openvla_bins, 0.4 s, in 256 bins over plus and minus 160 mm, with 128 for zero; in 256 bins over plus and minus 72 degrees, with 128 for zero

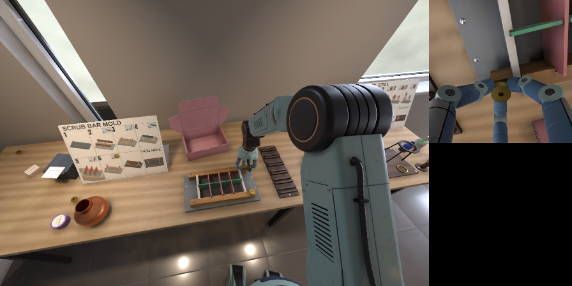R 147 111 785, 0 65 76, -82 -43 37, 19, tips 0 -17 146, 17 8 146, -15 9 146. Base. Head 8 50. Camera 746, 0 -64 -76

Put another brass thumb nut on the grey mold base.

128 128 128 128 182 192 9 128 128 128 128 129 129 128 128 128 128 128 128 128 128
